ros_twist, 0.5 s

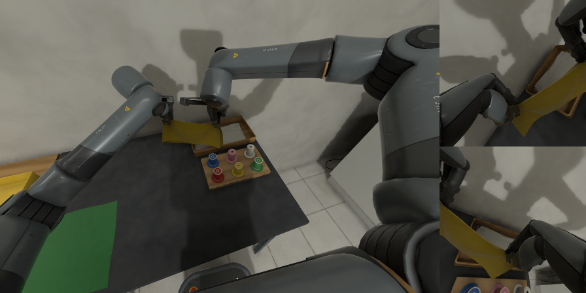R 597 -98 160, 0 -1 -100, 96 -28 0, 0, tips 16 38 123, 24 50 125, 6 49 124, -14 43 56. L 647 75 163, 0 0 -100, -96 28 0, 0, tips 17 -37 123, 24 -51 125, 6 -46 124, -14 -43 57. Base. Head -12 48. Camera 127 -16 554, 65 -14 -74, -21 -98 0

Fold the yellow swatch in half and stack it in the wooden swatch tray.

right_twist: {linear: {x: 0.010, y: -0.110, z: -0.005}, angular: {x: 0.00, y: 0.00, z: 0.30}}
right_gripper: {position: 0.000}
right_thumb: {thumb_x: 0.000, thumb_y: 0.000, thumb_z: 0.000}
right_index: {index_x: 0.000, index_y: 0.000, index_z: 0.000}
right_middle: {middle_x: 0.000, middle_y: 0.000, middle_z: 0.000}
right_ring: {ring_x: 0.000, ring_y: 0.000, ring_z: 0.000}
left_twist: {linear: {x: -0.044, y: -0.099, z: -0.005}, angular: {x: 0.00, y: 0.00, z: 0.30}}
left_gripper: {position: 0.000}
left_thumb: {thumb_x: 0.000, thumb_y: 0.000, thumb_z: 0.000}
left_index: {index_x: 0.000, index_y: 0.000, index_z: 0.000}
left_middle: {middle_x: 0.000, middle_y: 0.000, middle_z: 0.000}
left_ring: {ring_x: 0.000, ring_y: 0.000, ring_z: 0.000}
cmd_vel: {linear: {x: 0.000, y: 0.000}, angular: {z: 0.000}}
head: {pan: 0.00, tilt: 0.00}
